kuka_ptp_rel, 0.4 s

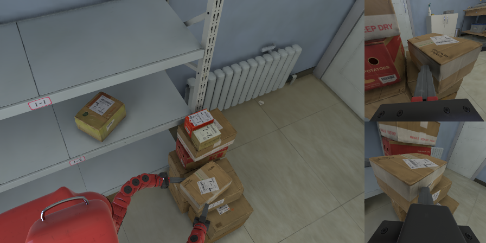R joints -10 5 -9 17 44 -10 -72, 654 172 643, 69 65 -30, 70 -70 9, 0. L joints 41 4 6 19 86 -20 -84, 612 363 642, 92 -27 -28, -28 -96 1, 0. Torso joints 527. Camera 181 -211 2189, 32 49 -81, 89 -46 7

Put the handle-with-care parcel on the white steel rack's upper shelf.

R: PTP_REL {A1 1.41, A2 1.47, A3 1.16, A4 -1.50, A5 5.53, A6 0.03, A7 -3.51}
R: GRIP(0.3)
L: PTP_REL {A1 0.22, A2 1.95, A3 -0.56, A4 -2.11, A5 -0.07, A6 -0.27, A7 -3.14}
